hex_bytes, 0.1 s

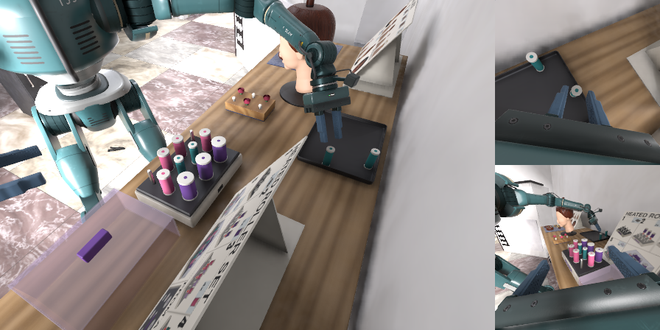R -383 334 315, 79 9 60, 60 -21 -77, 110. L 224 449 530, 20 82 -54, -94 0 -35, 34. Base. Camera 550, 0 73 69, 100 0 0

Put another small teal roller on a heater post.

8008008008008008000008027FE81F800800800B07800800800
